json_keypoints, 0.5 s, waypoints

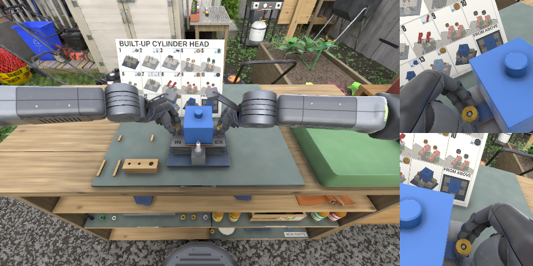R 461 -72 96, 9 33 -94, 97 -26 0, 18, tips 13 30 124, 24 63 125, 7 65 126, -10 40 60, -21 40 54. L 462 83 96, -2 -34 -94, -100 4 1, 17, tips 17 -30 125, 24 -62 126, 5 -62 123, -10 -40 61, -21 -40 55. Base. Head 0 45. Camera 72 -1 494, 68 0 -73, 0 -100 0
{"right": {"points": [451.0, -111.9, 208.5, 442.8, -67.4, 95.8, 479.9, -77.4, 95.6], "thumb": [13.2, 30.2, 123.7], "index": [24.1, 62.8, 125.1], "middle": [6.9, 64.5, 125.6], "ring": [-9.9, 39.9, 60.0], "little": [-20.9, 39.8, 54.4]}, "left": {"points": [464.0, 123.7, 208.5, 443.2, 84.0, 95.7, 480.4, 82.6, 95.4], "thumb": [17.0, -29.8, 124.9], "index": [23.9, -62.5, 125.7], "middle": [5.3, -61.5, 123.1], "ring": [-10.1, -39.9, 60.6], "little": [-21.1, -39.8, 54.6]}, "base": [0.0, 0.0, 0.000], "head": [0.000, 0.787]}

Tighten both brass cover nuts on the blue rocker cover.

{"right": {"points": [442.8, -108.7, 209.9, 444.1, -63.6, 96.9, 479.6, -82.6, 96.9], "thumb": [13.9, 29.7, 123.7], "index": [24.1, 64.1, 125.0], "middle": [7.0, 65.8, 125.2], "ring": [-9.9, 39.8, 60.1], "little": [-21.3, 39.8, 54.2]}, "left": {"points": [472.5, 122.4, 207.2, 442.3, 87.6, 94.6, 480.4, 77.0, 94.6], "thumb": [16.8, -29.1, 124.8], "index": [24.3, -64.3, 125.5], "middle": [4.9, -63.0, 123.3], "ring": [-10.1, -40.0, 60.7], "little": [-21.4, -39.9, 54.3]}, "base": [0.0, 0.1, 0.000]}
